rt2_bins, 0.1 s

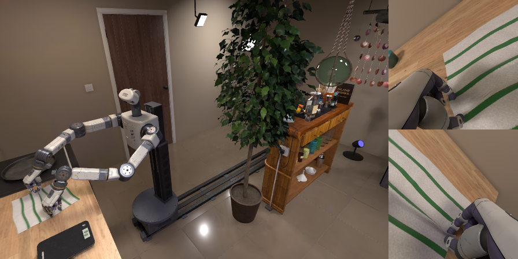R 781 -80 924, 1 0 -100, 100 10 1, 0, tips 17 40 123, 18 55 124, 7 45 62, -10 43 56, -22 42 51. L 757 196 927, -3 0 -100, -99 -10 3, 16, tips 15 -26 124, 15 -71 126, 7 -43 74, -10 -41 66, -21 -39 59. Base. Camera 833 1317 1801, -66 -61 -44, -67 75 -2

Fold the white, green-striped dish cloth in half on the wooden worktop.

0 128 128 128 128 128 128 255 128 128 128 128 128 128 128 128 128 128 128 128 128 128 128 128 128 128 128 128 128 216 128 128 128 128 128 128 128 128 128 128 128 128 128 128 128 128 128 128
